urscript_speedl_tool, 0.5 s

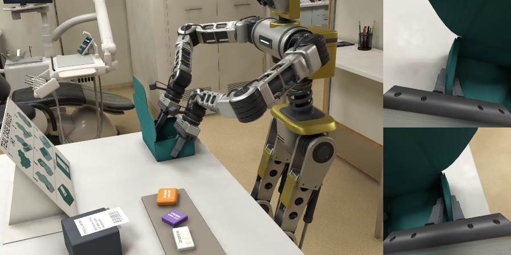R -165 605 1573, -51 84 -20, -32 3 95, 19. L -95 628 1380, -51 84 -17, -33 -1 94, 9. Base. Camera 1502, -2 36 93, 100 5 0

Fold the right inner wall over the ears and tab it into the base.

speedl(in_tool([0.012, -0.001, -0.018, 0.01, -0.01, 0.01]), a=5) # right
rq_move(233) # right
speedl(in_tool([0.000, 0.000, 0.000, 0.00, 0.00, 0.00]), a=5) # left
rq_move(254) # left
set_base([0.000, 0.000, 0.000])
